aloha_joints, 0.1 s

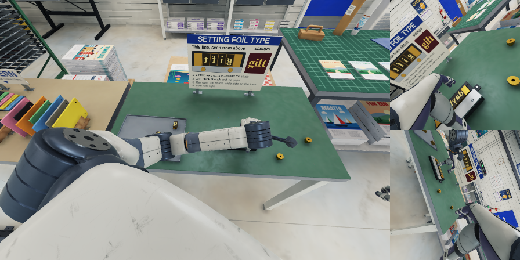R joints -5 55 15 124 74 -67 -47, 469 -340 209, 41 -12 -91, 48 87 10, 96, tips 15 -12 123, 21 106 124, 4 106 125, -13 107 122, -28 104 102. L joints 32 17 -51 108 -4 -99 67, 538 79 98, 9 3 -100, -94 -33 -9, 96, tips 16 12 123, 24 -106 124, 6 -104 126, -10 -41 66, -22 -39 59. Torso joints 797. Base. Head 37 54. Camera 109 44 649, 47 36 -81, 60 -80 0
[0.559, 0.291, -0.892, 1.882, -0.076, -1.737, 1.169, 1.00, 0.016, 0.012, 0.123, 0.024, -0.106, 0.124, 0.006, -0.104, 0.126, -0.010, -0.041, 0.066, -0.022, -0.039, 0.059, -0.094, 0.959, 0.263, 2.161, 1.300, -1.177, -0.816, 1.00, 0.015, -0.012, 0.123, 0.021, 0.106, 0.124, 0.004, 0.106, 0.125, -0.013, 0.107, 0.122, -0.028, 0.104, 0.102, 0.797, 0.000, 0.000, 0.000, 0.646, 0.938]

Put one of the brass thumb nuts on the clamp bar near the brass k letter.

[0.562, 0.283, -0.899, 1.871, -0.084, -1.727, 1.171, 0.93, 0.015, 0.004, 0.124, 0.024, -0.096, 0.125, 0.006, -0.096, 0.126, -0.010, -0.041, 0.066, -0.021, -0.039, 0.059, -0.094, 0.959, 0.263, 2.161, 1.300, -1.177, -0.817, 1.00, 0.015, -0.012, 0.123, 0.021, 0.106, 0.124, 0.004, 0.106, 0.125, -0.013, 0.107, 0.122, -0.028, 0.104, 0.102, 0.797, 0.000, 0.000, 0.000, 0.648, 0.935]
